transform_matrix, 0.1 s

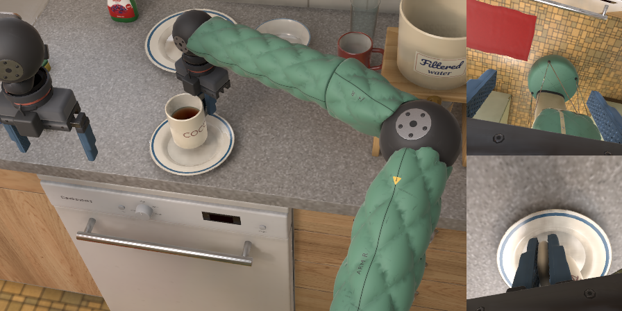R 839 72 72, 0 0 -100, -44 -90 0, 11. L 501 212 309, 0 0 -100, 0 -100 0, 110. Camera -58 -272 1061, 60 20 -77, 22 -97 -9
right matrix: 0.898 -0.441 0.002 0.839 -0.441 -0.898 -0.002 0.072 0.003 0.001 -1.000 0.072; gripper: 0.011
left matrix: 1.000 0.002 -0.002 0.501 0.002 -1.000 -0.001 0.212 -0.002 0.001 -1.000 0.309; gripper: 0.110

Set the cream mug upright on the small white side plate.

right matrix: 0.898 -0.441 -0.008 0.839 -0.441 -0.898 0.005 0.071 -0.010 -0.001 -1.000 0.073; gripper: 0.000
left matrix: 1.000 0.002 -0.001 0.501 0.002 -1.000 0.000 0.212 -0.001 0.000 -1.000 0.309
